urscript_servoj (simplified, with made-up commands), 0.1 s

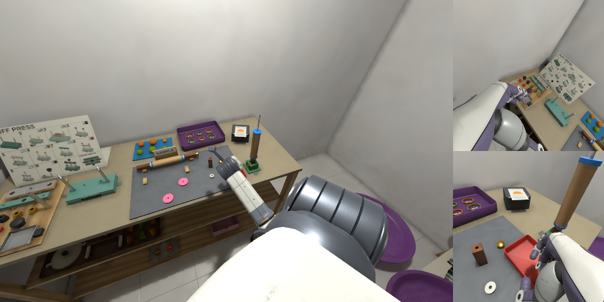R joints -4 13 17 110 -16 -77 86, 474 -474 98, 47 2 -88, 1 -100 -2, 20, tips 16 23 106, 17 71 107, 6 44 74, -10 40 66, -22 39 60. L joints 33 52 4 123 61 -88 90, 540 297 466, 39 -71 -58, -79 -59 18, 96, tips 15 12 123, 21 -106 124, 4 -106 125, -13 -107 122, -28 -104 102. Torso joints 806. Base. Head -49 42. Camera 105 -62 724, 49 -56 -67, -75 -66 0
right: servoj([-0.0661, 0.2268, 0.2928, 1.9208, -0.2879, -1.3450, 1.5011])
right: rq_move(203)
right: set_thumb([0.016, 0.023, 0.106])
right: set_index([0.017, 0.071, 0.107])
right: set_middle([0.006, 0.044, 0.074])
right: set_ring([-0.010, 0.040, 0.066])
right: set_little([-0.022, 0.039, 0.060])
left: servoj([0.5757, 0.9050, 0.0623, 2.1475, 1.0567, -1.5346, 1.5724])
left: rq_move(0)
left: set_thumb([0.015, 0.012, 0.123])
left: set_index([0.021, -0.106, 0.124])
left: set_middle([0.004, -0.106, 0.125])
left: set_ring([-0.013, -0.107, 0.122])
left: set_little([-0.028, -0.104, 0.102])
set_torso([0.806])
set_base([0.000, 0.000, 0.0000])
set_head([-0.8510, 0.7403])

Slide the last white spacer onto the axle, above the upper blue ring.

right: servoj([0.0148, 0.2193, 0.1545, 1.7635, -0.4233, -1.3364, 1.7165])
right: rq_move(202)
right: set_thumb([0.017, 0.023, 0.106])
right: set_little([-0.021, 0.039, 0.060])
left: servoj([0.5740, 0.9051, 0.0644, 2.1467, 1.0580, -1.5336, 1.5711])
set_base([0.000, 0.000, 0.0003])
